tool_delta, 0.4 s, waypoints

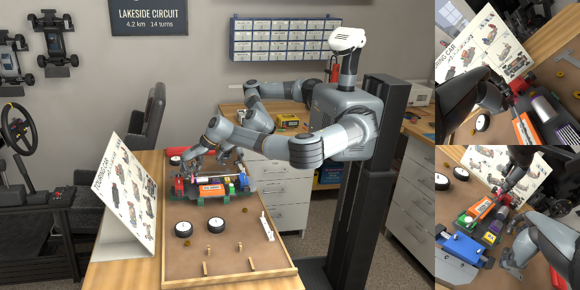R 54 631 1192, 0 100 0, -99 0 -14, 17, tips 17 23 108, 26 70 109, 6 44 75, -13 40 67. L -94 611 1082, 1 100 -1, 99 0 11, 4, tips 17 -36 123, 24 -56 125, 6 -56 124, -14 -43 56. Base. Camera 737, 0 41 91, 100 -1 0

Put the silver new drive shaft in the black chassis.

R500500500500500500501t500500500i500500500m500500500r500500500 L524498509501500500496t501490497i499507497m500504498r500501500 B500500500
